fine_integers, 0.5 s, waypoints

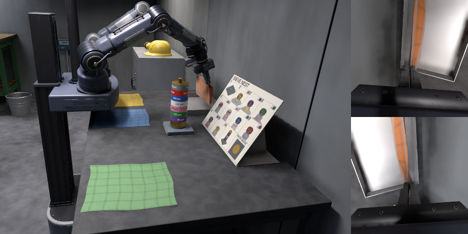R 679 -30 180, 36 0 -93, 93 0 36, 2. L 681 156 179, 36 0 -93, -93 0 -36, 2. Base. Camera 138 -1444 552, 23 90 -37, 97 -23 5
67921,-2958,17958,20251,20149,3727,235,68064,15588,17936,-20155,20221,-3809,236,0,0,0

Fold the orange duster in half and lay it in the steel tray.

73235,-2971,15376,19815,19723,4375,52,73397,15587,15412,-19749,19846,-4426,0,7,8,1
